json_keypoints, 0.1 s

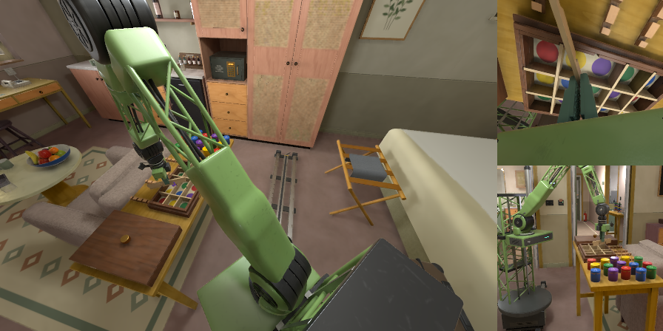R 712 164 76, 0 0 -100, 95 -32 0, 5. Base. Camera 7 147 754, 58 -42 -70, -59 -81 0
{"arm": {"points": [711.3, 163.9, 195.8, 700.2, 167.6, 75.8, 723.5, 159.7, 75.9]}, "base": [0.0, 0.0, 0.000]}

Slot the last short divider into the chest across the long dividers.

{"arm": {"points": [702.7, 149.6, 196.5, 694.4, 154.1, 76.5, 712.0, 144.6, 76.6]}}
